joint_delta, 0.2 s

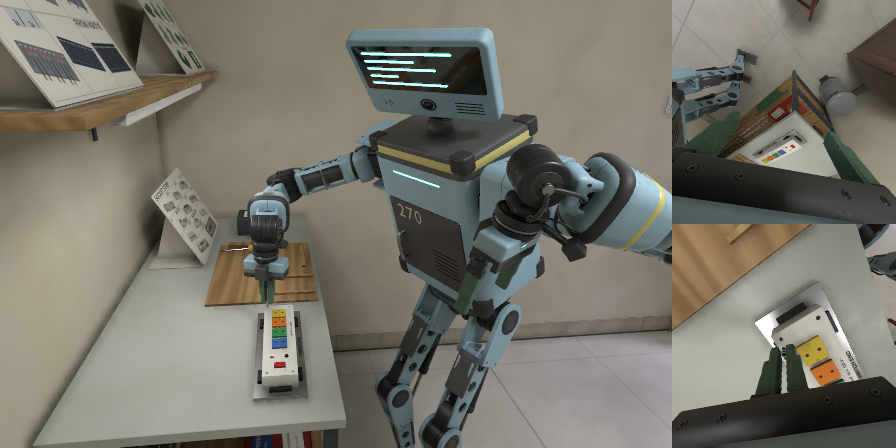R joints 83 43 -79 105 -110 88 -167, 459 -207 81, 1 0 -100, -73 69 0, 8. L joints 10 94 34 119 116 -99 -44, 341 401 363, 5 -25 -97, 98 18 0, 110. Torso joints 463. Base. Camera 881 819 715, -49 -79 -35, -85 52 2

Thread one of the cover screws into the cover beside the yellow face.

R499502499502499500501492 B500500500
